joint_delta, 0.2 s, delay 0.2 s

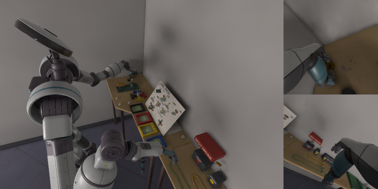R joints 1 43 55 141 50 -97 3, 395 -574 386, 27 -26 -93, 95 -11 30, 119, tips 21 -14 152, 30 130 154, 6 130 155. L joints 36 39 9 60 31 -59 -4, 719 741 -2, 0 1 -100, -93 -37 0, 18, tips 24 -31 133, 26 -85 134, 9 -54 89. Torso joints 555. Base. Camera 200 -827 1019, 30 72 -62, 93 -36 3

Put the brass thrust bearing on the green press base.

R500499501500500500499500t500500500i500500500m500500500 L496503501518498485509485t502484495i503515495m500500493 B500500500
